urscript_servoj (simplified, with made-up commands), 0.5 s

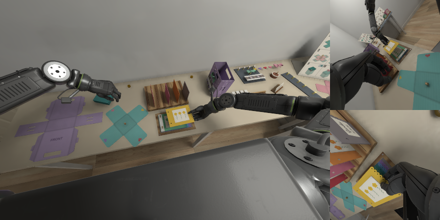R joints 55 78 -95 114 109 -31 98, 375 -206 877, 5 97 -22, 16 -23 -96, 0, tips 14 38 101, 18 48 103, 3 47 101, -10 55 102, -23 56 92. L joints 84 61 -93 108 122 -54 -69, 454 154 1005, 10 -14 -98, 16 98 -12, 11, tips 13 -27 105, 20 -51 105, 5 -51 105, -8 -34 55, -18 -33 50. Torso joints 766. Base. Head -12 60. Camera 118 -14 1419, 49 -10 -87, -20 -98 0
right: servoj([0.9592, 1.3591, -1.6501, 1.9974, 1.9101, -0.5448, 1.7052])
right: rq_move(255)
right: set_thumb([0.014, 0.038, 0.101])
right: set_index([0.018, 0.048, 0.103])
right: set_middle([0.003, 0.047, 0.101])
right: set_ring([-0.010, 0.055, 0.102])
right: set_little([-0.023, 0.056, 0.092])
left: servoj([1.4743, 1.0599, -1.6301, 1.8771, 2.1271, -0.9418, -1.2017])
left: rq_move(219)
left: set_thumb([0.013, -0.027, 0.105])
left: set_index([0.020, -0.051, 0.105])
left: set_middle([0.005, -0.051, 0.105])
left: set_ring([-0.008, -0.034, 0.055])
left: set_little([-0.018, -0.033, 0.050])
set_torso([0.766])
set_base([0.000, 0.000, 0.0000])
set_head([-0.2049, 1.0478])

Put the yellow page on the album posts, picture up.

right: servoj([0.9954, 1.3242, -1.7347, 1.9550, 1.9165, -0.5077, 1.7126])
right: set_thumb([0.014, 0.051, 0.094])
right: set_index([0.018, 0.041, 0.101])
right: set_middle([0.004, 0.042, 0.099])
left: rq_move(218)
left: set_middle([0.005, -0.052, 0.105])
set_base([0.000, 0.000, 0.0001])
set_head([-0.2059, 1.0472])
